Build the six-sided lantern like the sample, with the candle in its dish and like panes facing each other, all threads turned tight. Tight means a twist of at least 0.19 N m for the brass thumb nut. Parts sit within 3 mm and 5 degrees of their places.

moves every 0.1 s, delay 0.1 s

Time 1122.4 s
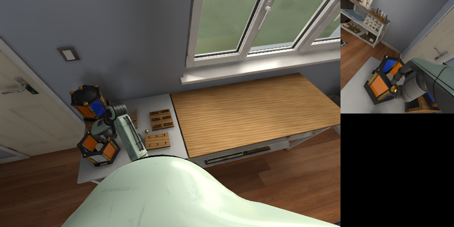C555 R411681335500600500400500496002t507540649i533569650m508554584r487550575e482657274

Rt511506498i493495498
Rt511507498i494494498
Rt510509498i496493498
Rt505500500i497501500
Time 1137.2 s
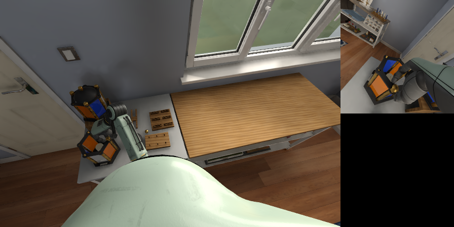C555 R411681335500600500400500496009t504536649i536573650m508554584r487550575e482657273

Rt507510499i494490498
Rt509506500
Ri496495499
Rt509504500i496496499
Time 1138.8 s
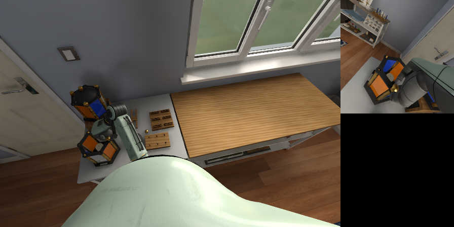C555 R411681336500600500400500496016t519532649i522578650m508554584r487550575e482657274

Rt484508500i514492500
Rt490509500i508491500
Rt499509500i501491499
Rt506510499i496491498
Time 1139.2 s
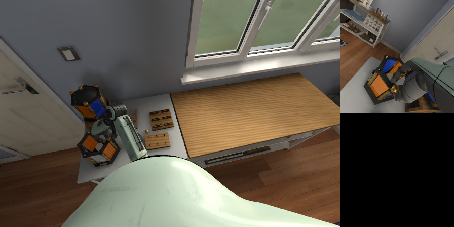C555 R411681335500600500400500496006t502538649i538572651m508554584r487550575e482657273

Rt508509499i494491498
Rt508505499i496495498
Rt508504499i496495498
Rt509504500i495496498
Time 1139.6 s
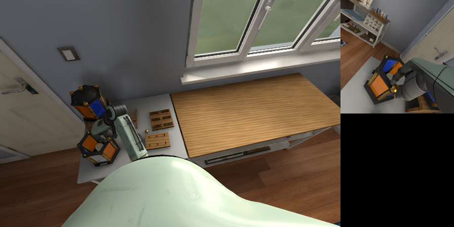C555 R411681335500600500400500496000t505542649i535567650m508554584r487550575e482657273

Rt510504499i494496498
Rt512505499i494496498
Rt512505498i494495497
Rt512507498i494494497
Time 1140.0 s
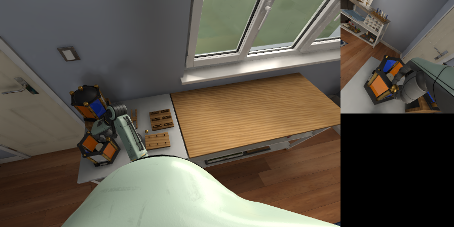C555 R411681336500600500400500496005t509538649i530571651m508554584r487550575e482657274

Rt511508497i494493497
Ri496493498
Rt504499500i498502500
Rt502496500i500505500
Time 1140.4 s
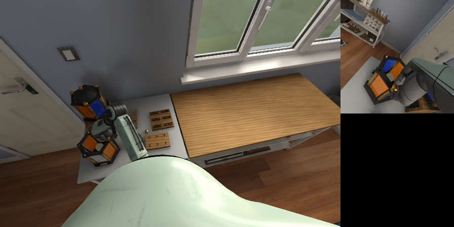C555 R411681336500600500400500496010t518535649i521574650m508554584r487550575e482657273

Rt500496500i501505500
Rt494498500i506503500
Rt487502500i511498500
Rt484507500i515493500
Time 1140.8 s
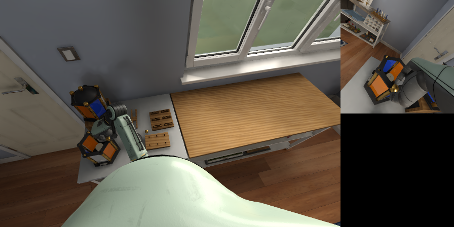C555 R411681336500600500400500496016t516531649i525579650m508554584r487550575e482657274

Rt488509500i512491500
Rt496509499i505492499
Rt503510499i497491498
Rt508510499i494490498
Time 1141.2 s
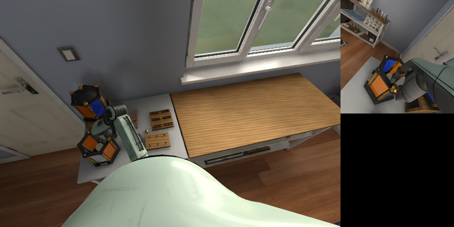C555 R411681336500600500400500496002t503541649i538569650m508554584r487550575e482657274

Rt508506500i495494499
Rt508505500
Rt509504500i496496498
Rt510504499i495496498
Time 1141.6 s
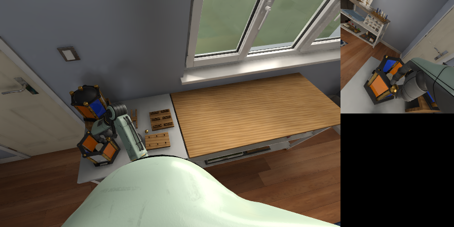C555 R411681336500600500400500496000t505542649i535567650m508554584r487550575e482657274

Rt511504499i493497498
Rt512505498i493496497
Rt512506498i493495497
Rt511507498i494494498
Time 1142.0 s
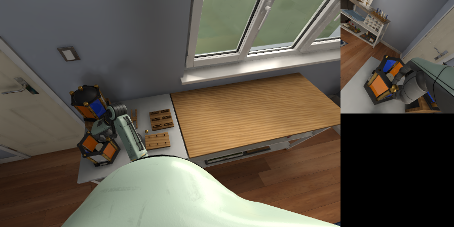C555 R411681336500600500400500496007t512537649i528572650m508554584r487550575e482657274

Rt510509498
Rt505499500i497501500
Rt503497500i499504500
Rt501496500i499505500
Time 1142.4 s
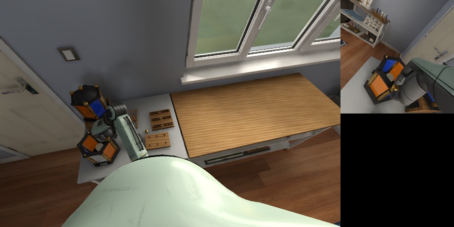C555 R411681336500600500400500496011t519534649i521575651m508554584r487550575e482657273

Rt497497500i504503500
Rt490500500i510500500
Rt485505500i515495500
Rt485509499i514492499
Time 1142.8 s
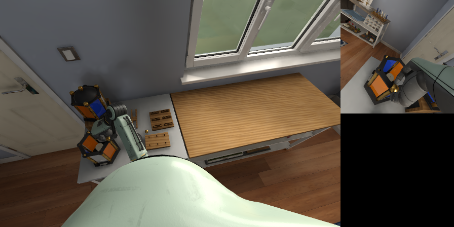C555 R411681335500600500400500496016t516531649i526578651m508554584r487550575e482657274

Rt492509499i507492499
Rt500509499i499491499
Rt506510500i494491499
Rt508509499i494491498
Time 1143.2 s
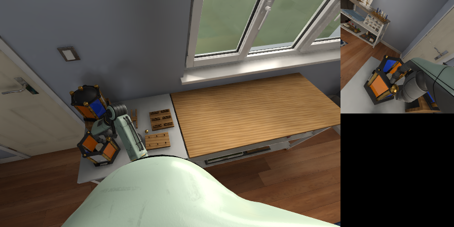C555 R411681336500600500400500496002t503541649i538569650m508554584r487550575e482657274

Rt508505500i496495498
Rt508504500i496496498
Rt509504500i495496498
Rt511504499i495496498
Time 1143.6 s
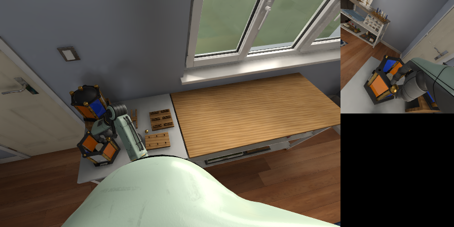C555 R411681336500600500400500496000t505541649i534568650m508554584r487550575e482657274

Rt512504498i494496497
Rt512505498i493495498
Rt512507498i493494498
Rt511508498i495493498
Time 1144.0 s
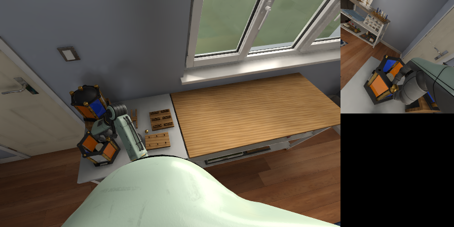C555 R411681335500600500400500496007t512537649i528572650m508554584r487550575e482657273

hold
Rt503498499i498503499
Rt502496500i499505500
Rt499496500i501505500
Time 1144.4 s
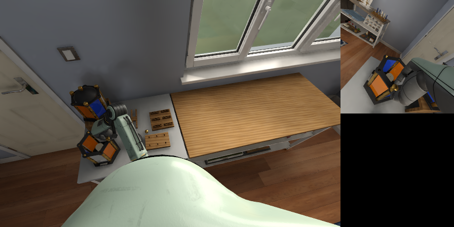C555 R411681336500600500400500496011t519534649i521574650m508554584r487550575e482657273

Rt493499500i507502500
Rt486503500i513497500
Rt484508500i515493500
Rt489509500i510492500
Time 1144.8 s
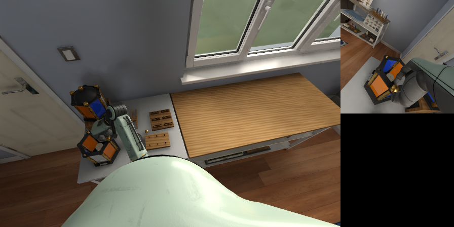C555 R411681336500600500400500496015t512532649i528578650m508554584r487550575e482657274

Rt498509499i503491499
Rt505510499i496491498
Rt508509499i494490498
Rt508505500i495494499
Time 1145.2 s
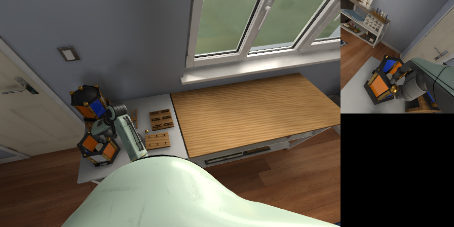C555 R411681336500600500400500496000t504542649i536567650m508554584r487550575e482657274

Rt508504500i496495499
Rt509504500i496496498
Rt510504499i495496497
Rt511505498i494496497
